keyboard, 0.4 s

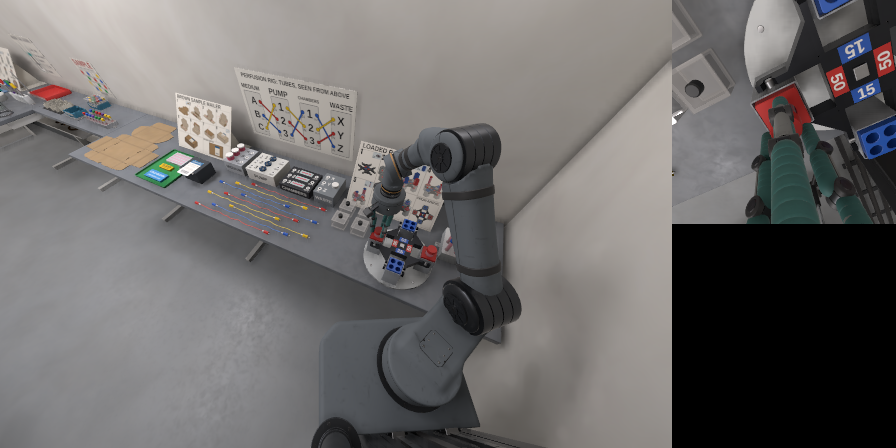R 165 691 505, -2 100 -2, 99 2 -16, 33. Base. Camera 1632, 0 79 61, 100 0 0

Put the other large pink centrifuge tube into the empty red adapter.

> z11
